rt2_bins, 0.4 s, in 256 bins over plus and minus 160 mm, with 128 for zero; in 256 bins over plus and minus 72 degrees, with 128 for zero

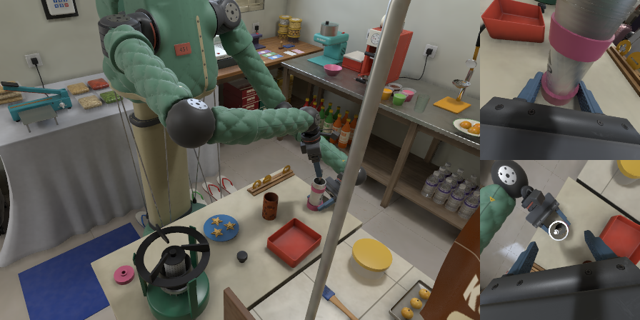R 712 135 211, 27 19 -94, 59 -81 1, 88. L 725 151 20, -35 -84 -40, -93 38 1, 62. Camera 1151 -812 956, -53 61 -59, 74 67 2

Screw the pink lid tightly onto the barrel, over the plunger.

0 102 58 118 122 129 135 51 128 128 128 128 128 128 133
